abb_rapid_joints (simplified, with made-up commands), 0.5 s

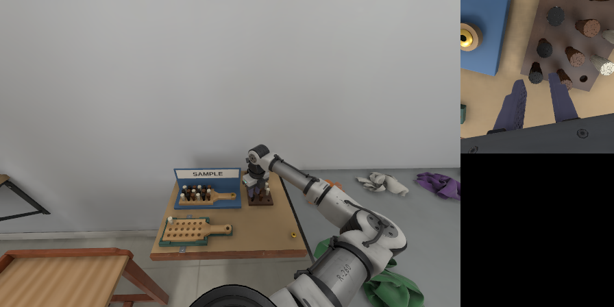R joints 63 85 -90 106 85 -91 9, 724 -88 78, 0 -1 -100, 55 -83 1, 28. Torso joints 650. Base. Camera 257 4 656, 80 3 -60, 4 -100 0
MoveAbsJ [62.9,85.0,-90.4,105.6,84.6,-91.3,9.2], v10, fine, tool0;
g_MoveTo 28.0;
Set_torso [650.3];
Set_base [0.0,0.0,0.0];

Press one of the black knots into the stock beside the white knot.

MoveAbsJ [62.9,83.0,-92.4,105.3,82.1,-89.9,9.1], v50, fine, tool0;
